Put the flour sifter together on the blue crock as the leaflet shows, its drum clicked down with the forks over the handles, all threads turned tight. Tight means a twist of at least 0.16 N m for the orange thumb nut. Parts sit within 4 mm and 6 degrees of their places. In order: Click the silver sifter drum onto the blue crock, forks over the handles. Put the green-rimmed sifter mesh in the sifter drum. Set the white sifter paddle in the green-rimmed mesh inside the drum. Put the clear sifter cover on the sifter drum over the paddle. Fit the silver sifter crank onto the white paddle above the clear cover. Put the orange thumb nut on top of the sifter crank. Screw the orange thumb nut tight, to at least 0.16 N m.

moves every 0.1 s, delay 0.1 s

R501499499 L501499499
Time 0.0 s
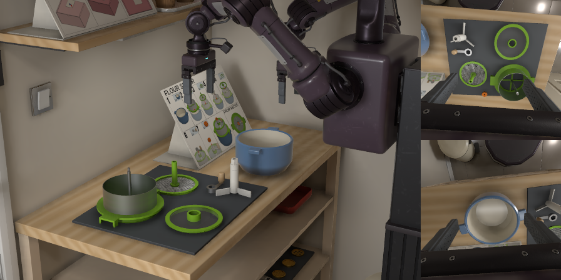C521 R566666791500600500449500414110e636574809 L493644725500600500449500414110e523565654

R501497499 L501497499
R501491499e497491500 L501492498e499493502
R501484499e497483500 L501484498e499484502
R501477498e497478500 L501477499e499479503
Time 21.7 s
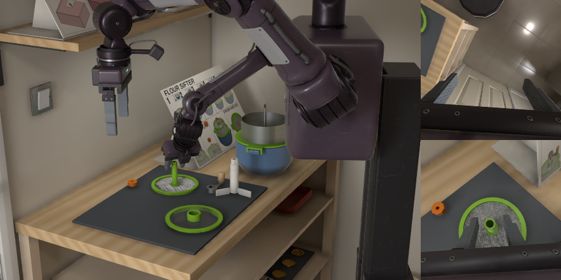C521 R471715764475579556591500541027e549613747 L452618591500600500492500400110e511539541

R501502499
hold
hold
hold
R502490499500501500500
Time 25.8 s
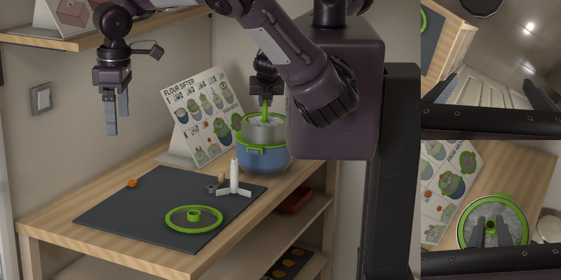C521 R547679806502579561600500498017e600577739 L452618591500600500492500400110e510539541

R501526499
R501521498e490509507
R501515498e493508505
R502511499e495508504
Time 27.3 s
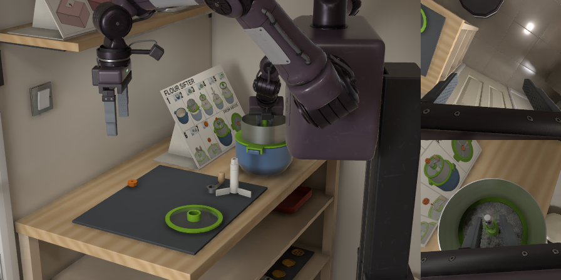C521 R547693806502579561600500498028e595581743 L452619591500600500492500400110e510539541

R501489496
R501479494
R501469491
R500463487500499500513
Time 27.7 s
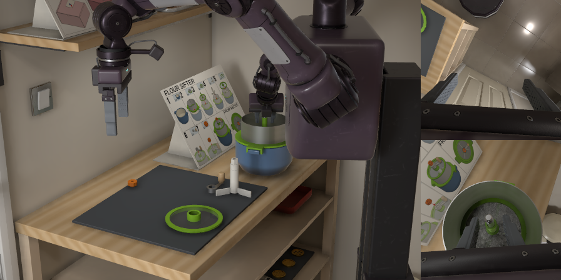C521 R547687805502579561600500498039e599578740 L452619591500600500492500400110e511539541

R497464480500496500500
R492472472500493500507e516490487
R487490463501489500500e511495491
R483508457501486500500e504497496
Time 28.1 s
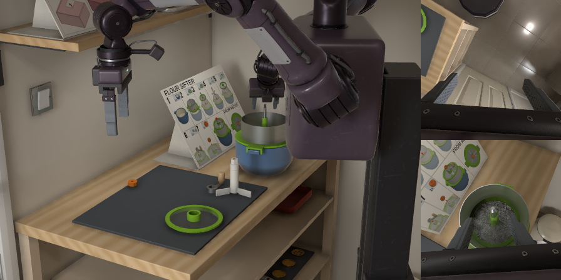C521 R544673795497579561600500506059e606573734 L452618591500600500492500400110e510539541

R482518455501485500500e498499501
R482521456500484500500
R482522456500484501500
R483522456501485501503
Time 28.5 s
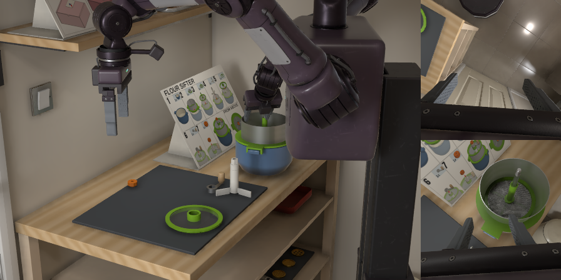C521 R536681776483578560596499529059e604572735 L452618591500600500492500400110e510539542

R483522455501485501500
R483522455500484500500e479510515
R483522456500484500500e476515516
R484521460500486501500e472518517
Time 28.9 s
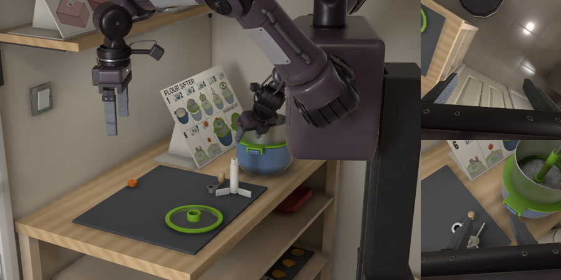C521 R528691757469578555587499550062e595576742 L452618591500600500492500400110e510539541

R489516468500489501500e476517513
R493509479501492501500
R497504489
hold
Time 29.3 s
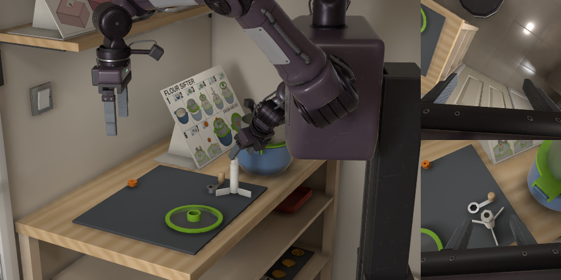C521 R523698745461577550578499562062e587582746 L452619591500600500492500400110e510539541

hold
hold
R499506501500500500497
R496514503500500500492
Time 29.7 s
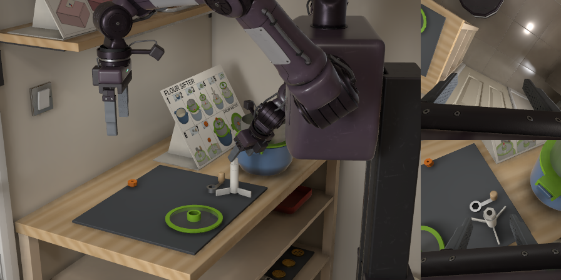C521 R523698745461577550578500562062e587582746 L452618591500600500492500400110e510539541

R494522506
R493527507500500500487
R494527507
R496523506
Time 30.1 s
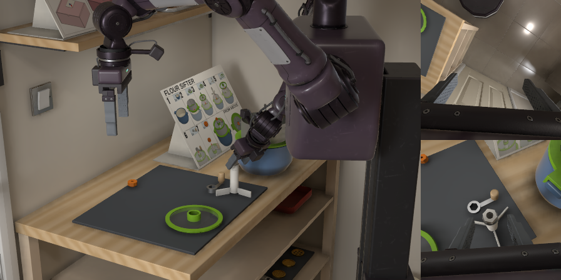C521 R520707748461577550578500562049e580589749 L452619591500600500492500400110e510539542

R498515504
R499508502500500500460
R500504500500500500460
R501502499500500500465
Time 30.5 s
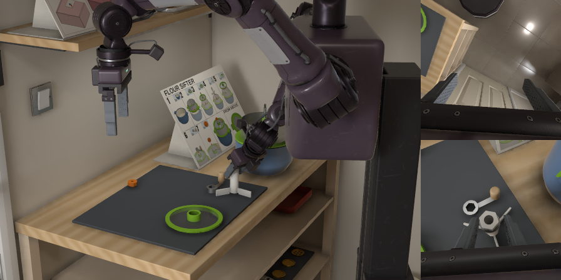C521 R518715750461577550578500562035e574594750 L452619591500600500492500400110e511539541

R501501499
hold
hold
R501491499500501500500
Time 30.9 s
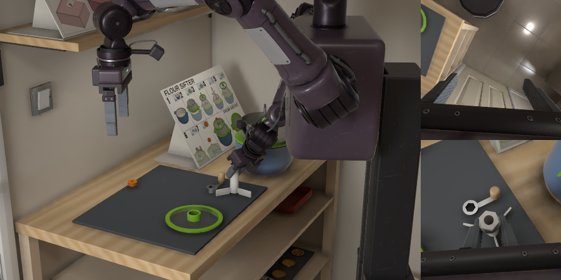C521 R518715750461577550578500562026e574594750 L452618591500600500492500400110e510539541

R501480500500502500500
R501465503500504501500
R502455507500505501500e536473489
R501452515500508500500e539477486
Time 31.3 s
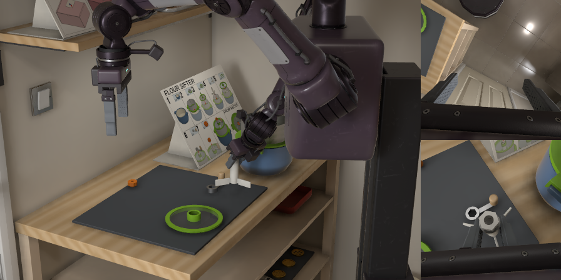C521 R518702752463577552581500558026e585585747 L452619591500600500492500400110e511539541

R501455523500510500500e536485485
R501458529500511500500
R500459532500511500500
R500459533501512499500
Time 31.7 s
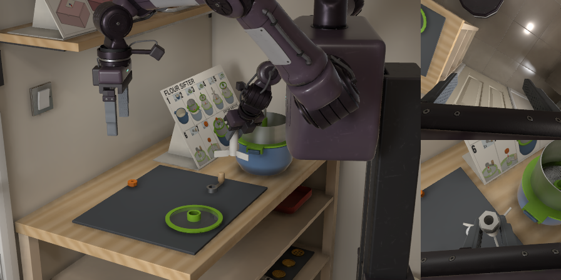C521 R518686762470577556588501547026e596580742 L453618591500600500492500400110e511539541

R501459532501512499500
R501459531500512500500e503508500
R503460531500512500500e499508502
R508465532501512500500e496504503
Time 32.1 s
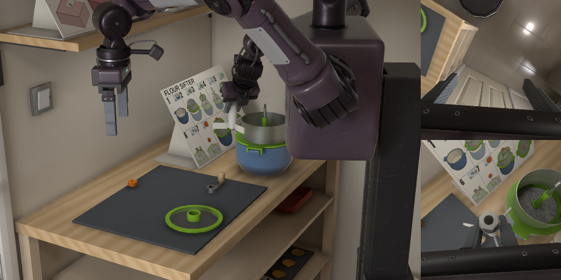C521 R518668776480578560595501530026e601582740 L452619591500600500492500400110e510539542

R515470533501512500500e499502501
R523479532500512500500e504501498
R529487529500511500500
R534494526501510500500
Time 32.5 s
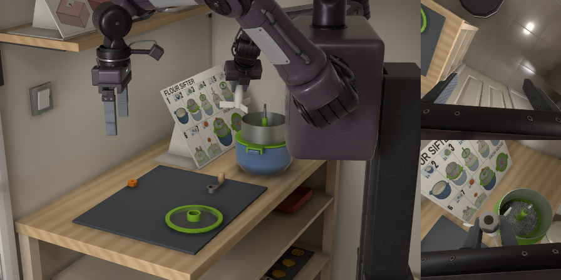C521 R527657793493577563599500510026e604582738 L452619591500600500492500400110e511539541

R535498523501510500500
R536500521500509499500
R534500520500508500500
R527500516500507500500e506501496
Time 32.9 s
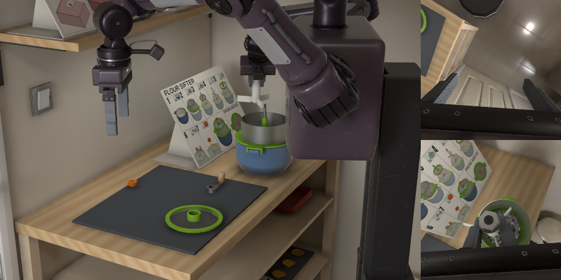C521 R542657803502577563600500497026e608580735 L452618591500600500492500400110e510539541

R520499512500505500500
R511499506501503500500
hold
hold
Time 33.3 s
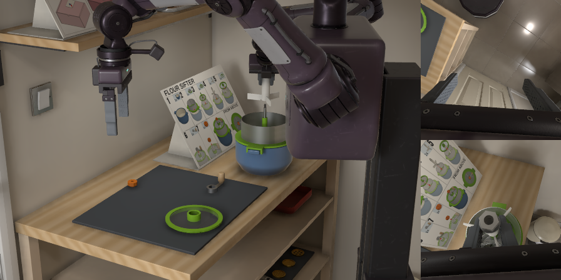C521 R547657806505577564600500491026e609580734 L452618591500600500492500400110e510539541

hold
R501508498
R501518499
R500524499
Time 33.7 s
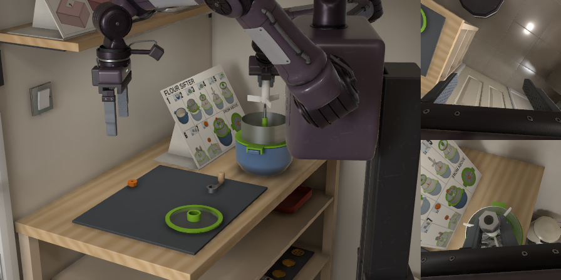C521 R547661806506577564600500491026e608581735 L452619591500600500492500400110e510539541

R500527499
R501523498
R501518498e495507505
R501518498
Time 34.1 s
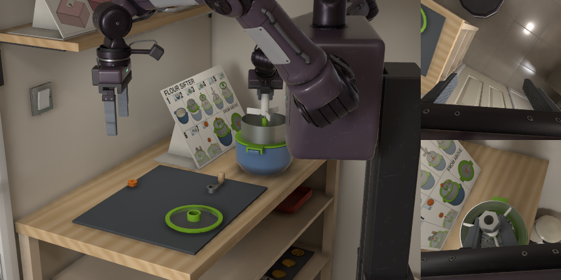C521 R547671806506577564600500491026e606581736 L452618592500600500492500400110e510539541

R501522498
R501527498
R501529499
R501526499
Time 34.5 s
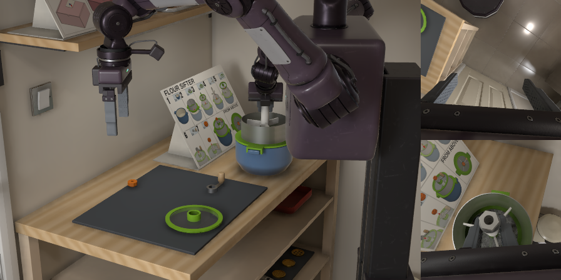C521 R547682806506577564600500491026e603583739 L452618591500600500492500400110e510539541

R501521499
R501515498499500500500
R501510498
R501505498
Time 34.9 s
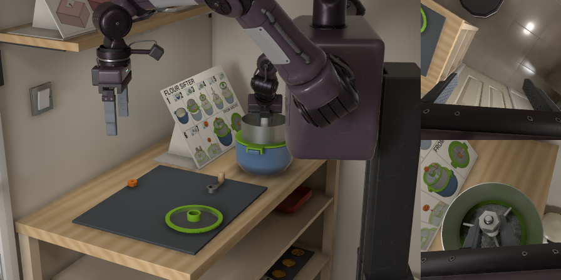C521 R547691806506577563600500491026e598585742 L452619591500600500492500400110e510539541

hold
hold
hold
R501500499500500500511
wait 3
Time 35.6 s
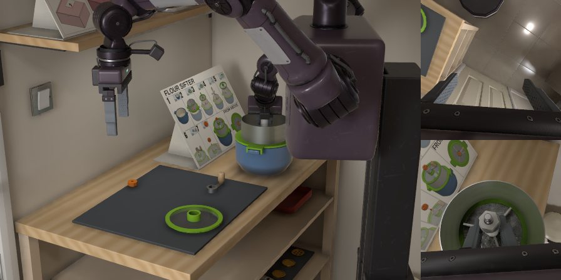C521 R547691806506577563600500491026e597585742 L452618591500600500492500400110e510539541

hold
hold
R502492497500500500511e505502498
R501482495
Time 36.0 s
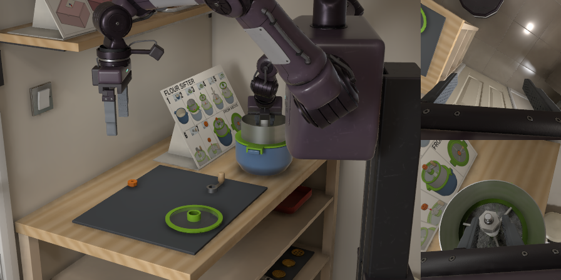C521 R547692806506577563600500491037e597585743 L452619591500600500492500400110e510539541

R500471492
R501462491
R496460486501499500500
R488464479501496500500e512498492
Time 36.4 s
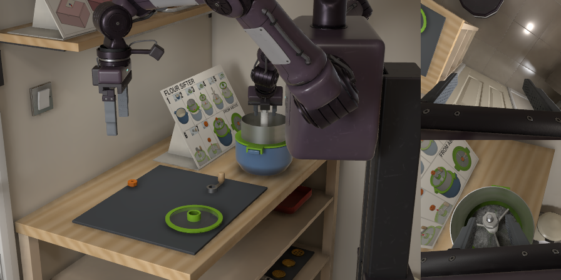C521 R547678803505577563600500492048e605582738 L452618591500600500492500400110e511539541

R478474473500493500508
R467487467500490500500
R461496462500488500514
R460499461500487500500
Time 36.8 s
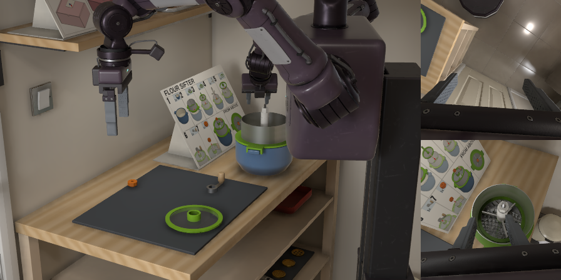C521 R535669790497577564600500504048e604583738 L453618591500600500492500400110e510539542

R462500461500487500519e482509512
R463501460500487500500e480511512
R465503458500486500523
R467507456500486500500
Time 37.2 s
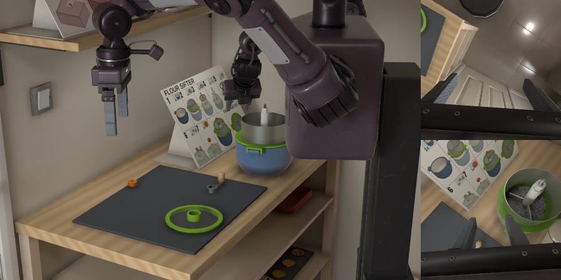C521 R520670776487577562598500521048e598585742 L452619591500600500492500400110e510539541

R471510455500486500515
R474513454500486501500
R478517452500486501500
R483520452500486500500
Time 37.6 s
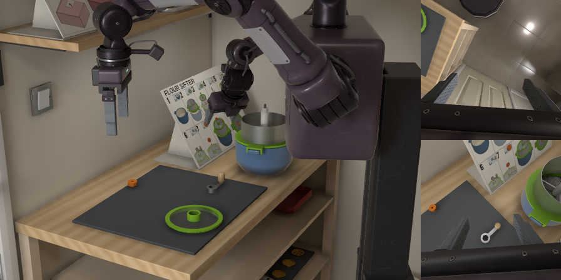C521 R506674756473577558591500542074e587588747 L452619591500600500492500400110e510539541

R487523452500487500500
R491525452500487500500
R493526452500487501500
R494527452500487501500
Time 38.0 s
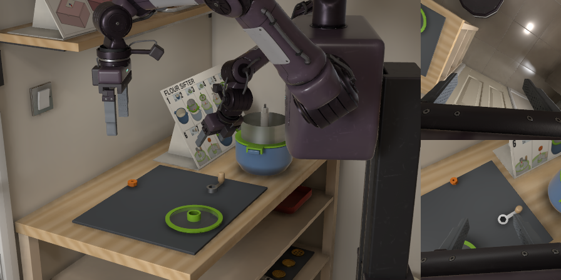C521 R499684736462577552581500559074e574593750 L452618591500600500492500400110e510539541

R494525455500487500500
R495520462500489500500
R496518466500491501500
R496518467500491501500
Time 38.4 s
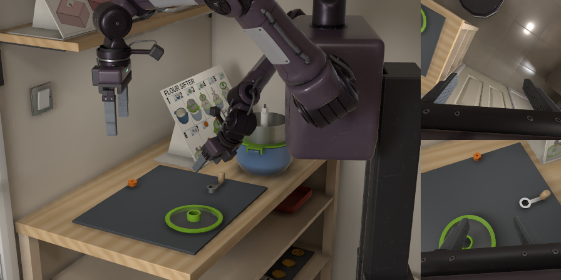C521 R497696717454577544569499573074e564600750 L452618591500600500492500400110e511539541

R495518467500490501500
R495518467500490501500
R496515472500492501500
R497512478500494501500
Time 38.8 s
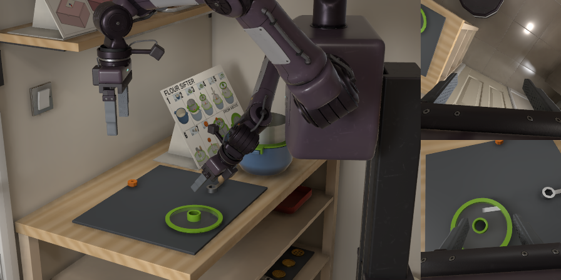C521 R494705701447577537557500582074e547609747 L452618591500600500492500400110e510539541

R500507487500496501500
hold
R503499498
hold
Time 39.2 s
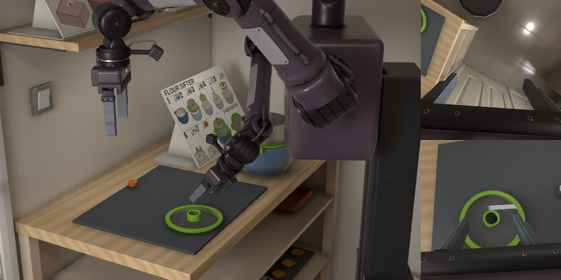C521 R493708697445576534553500585074e541610745 L452619591500600500492500400110e511539541

R502500499
R500505500
R498511501500500500493
R495519503
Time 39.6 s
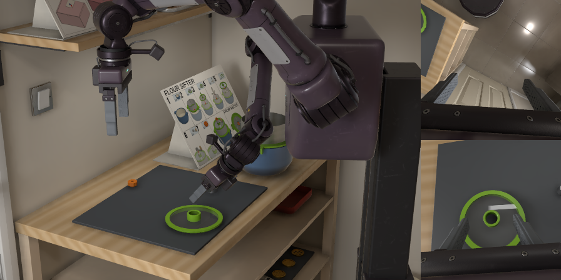C521 R493709697445576534553500585074e540612744 L452618591500600500492500400110e510539541

R493527505500500500489
R492528505
R493524505
R496516503
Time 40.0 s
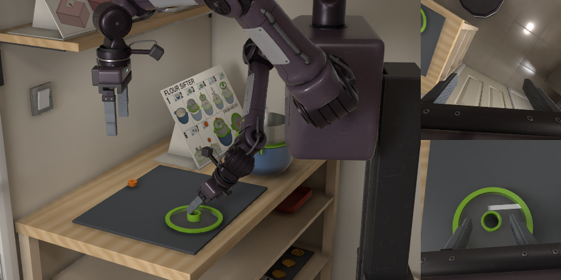C521 R489721699445576534553500585063e538618742 L452619591500600500492500400110e511539541

R498510502500500500460
R499505501500500500460
R500502499500500500460
R502501499500500500490
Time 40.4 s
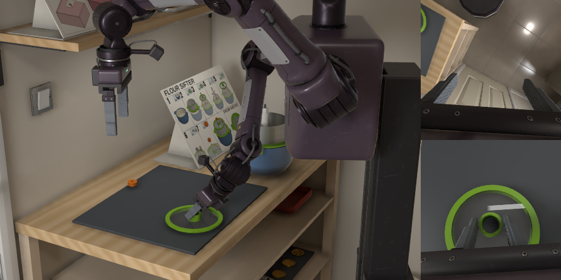C521 R487725700445576534553500585039e538619741 L452618591500600500492500400110e511539541

R502501499500500500490
R502501499500500500490
hold
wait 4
R502490499
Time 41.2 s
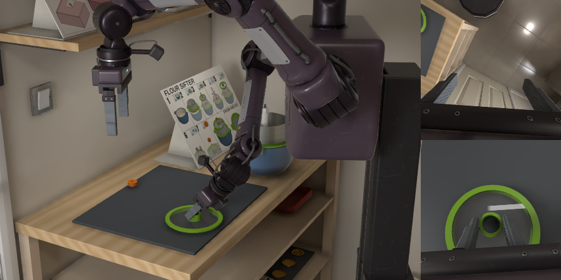C521 R487725700445576535554500584039e538619741 L452619591500600500492500400110e510539541

R502478501500501500500
R503464507500503500500
R508456515500505500500
R513459527500508500500
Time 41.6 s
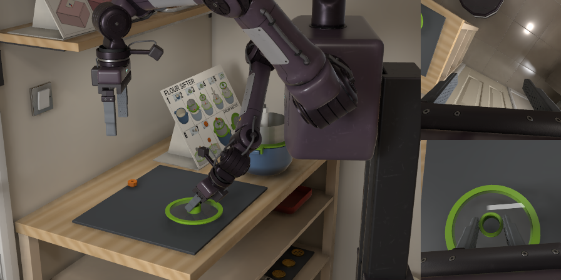C521 R488714702447577536556500583039e548612747 L452619591500600500492500400110e511539541

R517468538501509500500
R518473544501510500500
R519474544500510501500
R519475544500510500500
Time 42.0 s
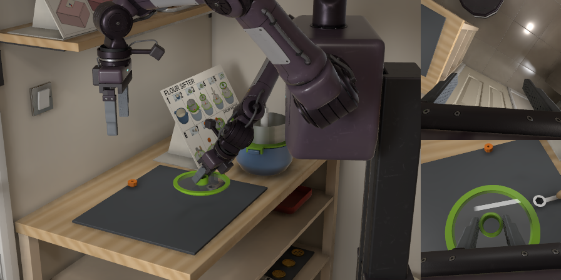C521 R495699719452576543567500574039e567599750 L453618591500600500492500400110e511539541

R519475544500510500500
R519475545501510500500
R519475544501510500500
R519475544500510500500e536486489
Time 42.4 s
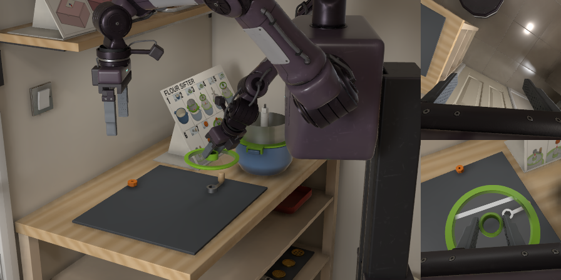C521 R502690737458577549576500565039e580590749 L452619591500600500492500400110e510539541

R519474544500510500500
R519474544500510500500
R519475544501510500500
R519475544501510500500
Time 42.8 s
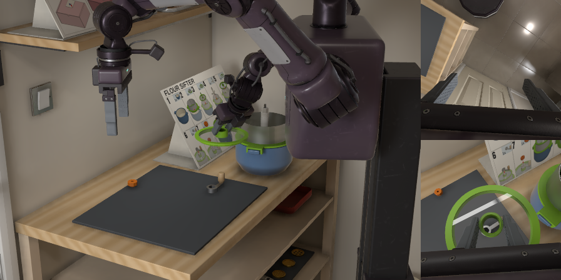C521 R510679757466577554585500553039e596583743 L452618591500600500492500400110e510539541

R520475544500510500500e517497490
R522478542500510500500e516498490
R525482540501509500500e513497491
R528487537501509500500e512496491
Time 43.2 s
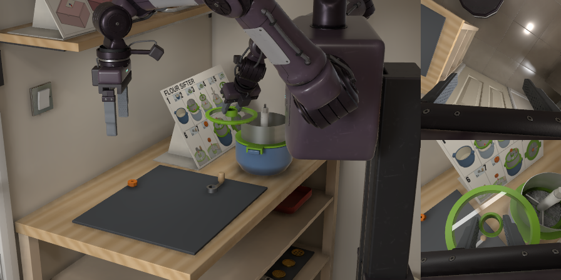C521 R520668778476577559593500538039e606580736 L452618591500600500492500400110e510539541

R531492533501509500500e510496492
R533496530500509500500e509496492
R533499528500508500500e508497493
R533500527501508500500e507498494
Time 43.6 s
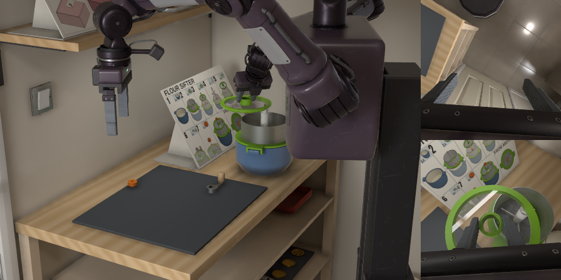C521 R531666792483577562596500526039e610578733 L452618591500600500492500400110e510539541

R532500526501508500500
R527500521500506500500
R520499514500504500500
R511499507
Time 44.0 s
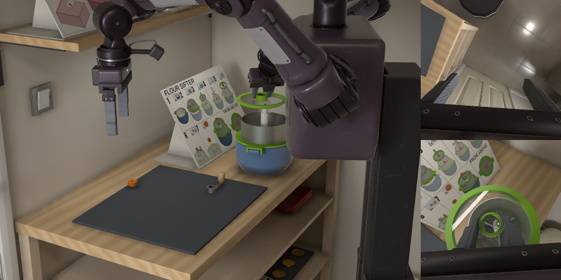C521 R545667804490577564599500515039e613577730 L452618591500600500492500400110e510539541

hold
R501498498
hold
R501500499
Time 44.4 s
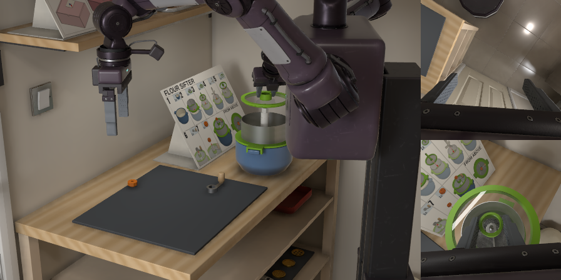C521 R547667805491576564599499514039e613577730 L452619591500600500492500400110e510539541

R500507499
R500514499
R500517499
R501517499e495508506
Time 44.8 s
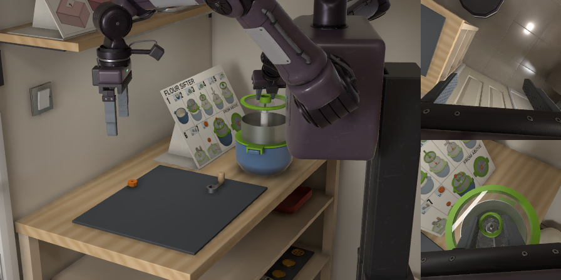C521 R547671805491576564599499514039e611578732 L452618591500600500492500400110e510539541

R501517499
R501515498
R502515498
R502515499
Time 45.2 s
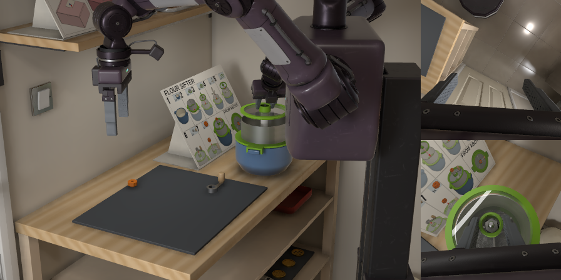C521 R547678805491576564599499514039e609580734 L452618591500600500492500400110e511539541

R501513499
R501510498
R501505498
hold
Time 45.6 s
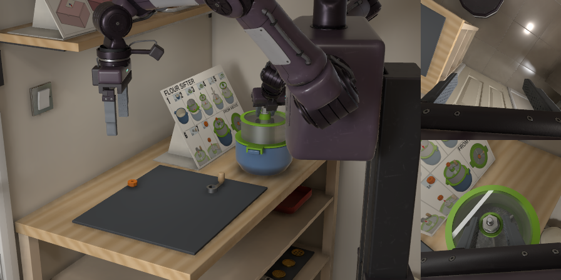C521 R547684805491576564599499514039e607581736 L452618591500600500492500400110e511539541

hold
R501500499500500500511
hold
hold
hold
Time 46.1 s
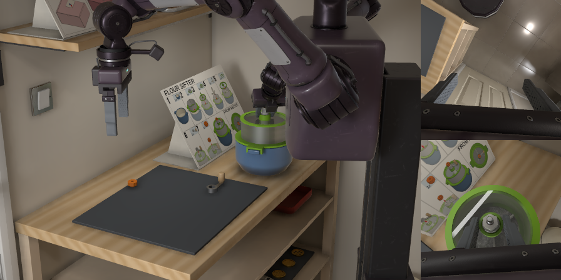C521 R547684805491576564599500514043e607581736 L452619591500600500492500400110e510539542

R501500499
hold
R501493496500500500511
R502483492
